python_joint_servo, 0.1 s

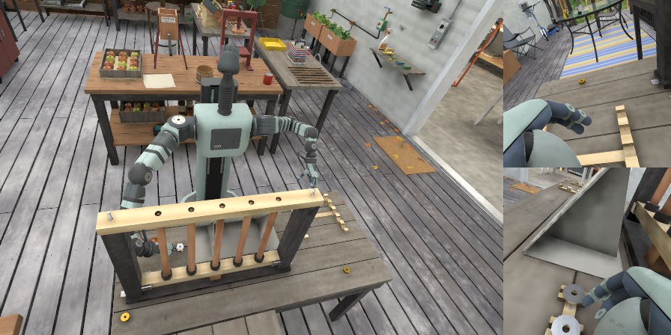R joints 85 37 19 46 -44 -72 -57, 463 -302 678, -47 14 -87, 29 96 0, 28, tips 13 11 104, 12 67 105, 5 37 62, -8 34 56. L joints 123 135 76 136 67 4 -54, 302 402 821, 21 -45 -87, -91 -42 0, 74, tips 13 4 105, 20 -82 105, 5 -83 105, -8 -34 56. Torso joints 611. Base. Camera 1131 -265 1814, -67 29 -68, 26 95 15
right.servo_j([1.486, 0.638, 0.327, 0.801, -0.774, -1.255, -0.995])
right.gripper.move(0.028)
right.move_thumb(0.013, 0.011, 0.104)
right.move_index(0.012, 0.067, 0.105)
right.move_middle(0.005, 0.037, 0.062)
right.move_ring(-0.008, 0.034, 0.056)
left.servo_j([2.143, 2.360, 1.331, 2.378, 1.178, 0.063, -0.947])
left.gripper.move(0.074)
left.move_thumb(0.013, 0.004, 0.105)
left.move_index(0.020, -0.082, 0.105)
left.move_middle(0.005, -0.083, 0.105)
left.move_ring(-0.008, -0.034, 0.056)
torso.move(0.611)
base.move(0.000, 0.000, 0.000)

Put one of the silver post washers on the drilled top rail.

right.servo_j([1.447, 0.634, 0.346, 0.776, -0.764, -1.251, -1.013])
right.move_thumb(0.013, 0.012, 0.105)
right.move_middle(0.005, 0.037, 0.063)
left.move_thumb(0.012, 0.004, 0.104)
